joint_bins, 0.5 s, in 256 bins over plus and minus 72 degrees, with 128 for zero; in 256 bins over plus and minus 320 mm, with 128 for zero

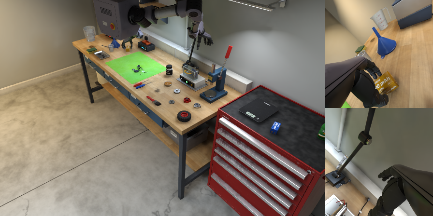R joints -43 117 121 20 -28 99, 487 -386 310, 0 0 -100, 100 0 0, 96, tips 15 -12 123, 26 105 124, 5 106 125, -16 106 122, -40 102 103. L joints 34 15 31 -20 -83 121, 461 531 32, 0 0 -100, 59 -81 0, 50, tips 15 -15 124, 23 -80 125, 5 -81 125, -14 -81 121, -35 -82 109. Torso joints 726. Base. Camera -1053 -1469 1152, 56 56 -61, 69 -72 -3

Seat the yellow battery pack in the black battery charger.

128 128 128 128 128 128 255 128 128 128 128 128 128 128 128 128 128 128 128 128 128 128 128 128 128 128 128 128 113 128 126 128 128 130 128 128 131 128 128 131 128 128 130 128 128 128 128 128
